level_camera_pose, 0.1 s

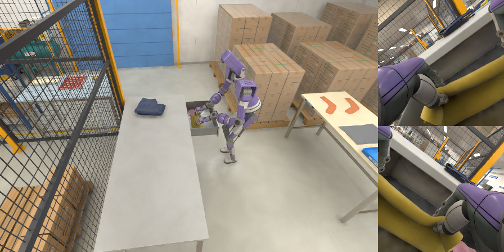R 99 1531 1869, -41 91 -6, -90 -41 -13, 4, tips 15 30 126, 25 48 125, 5 51 125, -12 48 122. L 120 1532 1694, -41 91 -3, 91 41 7, 6, tips 16 -36 124, 22 -56 125, 5 -58 125, -12 -53 122. Base. Camera 2262, 0 68 74, 100 -1 0
R525883717459591494410459487004t500500500i500500500m500500500r500500500 L530883674459591497591541507006t500500500i500500500m500500500r500500500 B500500500

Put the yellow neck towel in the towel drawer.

R527886718463593495408463487000t503530490i494489495m500493497r500499500 L532886674463593497592538507000t502479492i499510496m500505498r500501500
